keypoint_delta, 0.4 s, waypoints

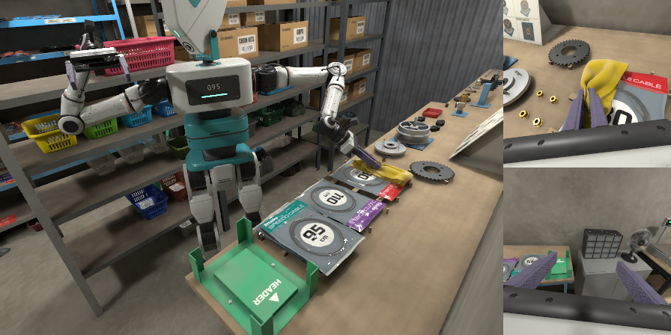R -432 139 780, 44 29 -85, -89 0 -46, 128. L 461 562 936, 76 61 -23, -29 -1 -96, 11. Base. Camera 610, -3 50 87, 100 7 0

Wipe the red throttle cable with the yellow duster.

R501500500 L483503521499505507496504497 B500500500
